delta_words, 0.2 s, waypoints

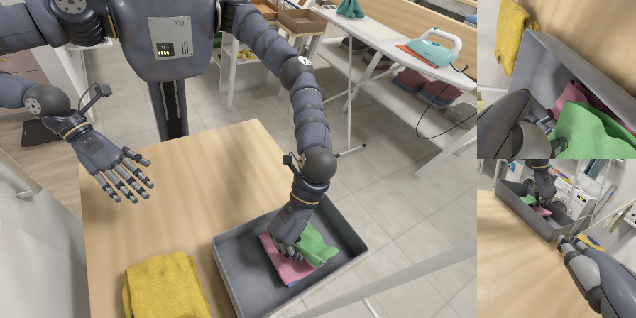R -219 485 315, 27 96 0, 73 -21 -65, 30, tips 55 104 74, 27 144 97, 5 153 102, -18 145 97, -40 123 85. L 193 524 167, 46 83 -33, 85 -31 42, 0, tips 16 -37 123, 21 -51 126, 4 -49 127, -13 -48 122, -28 -49 109. Base. Camera 1389, 9 77 63, 99 -12 0

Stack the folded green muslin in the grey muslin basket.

R right 0 close 1t500500500i500499500m500500500r500500500 L left 2 near 1 tipright 1t505463480i497525486m501514492r500501500l500499500 B500500500
